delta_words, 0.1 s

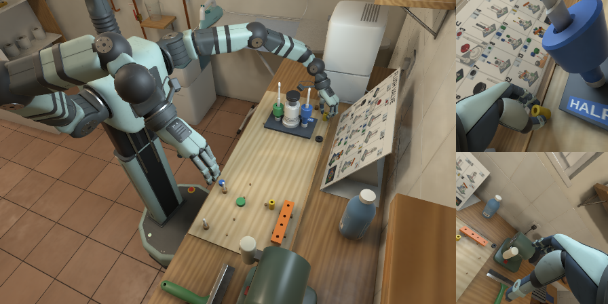R -108 465 384, 0 100 0, 81 0 -59, 81, tips 13 -10 103, 18 89 104, 3 90 105, -11 90 102. L 338 841 922, 0 100 -1, -62 1 79, 18, tips 13 -22 104, 20 -52 106, 5 -53 105, -9 -34 55. Base. Camera 883, -7 75 66, 100 9 0

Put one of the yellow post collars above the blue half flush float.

R right 0 L right 0 close 8t500496500i500506500m500505500r500501499 B500500500
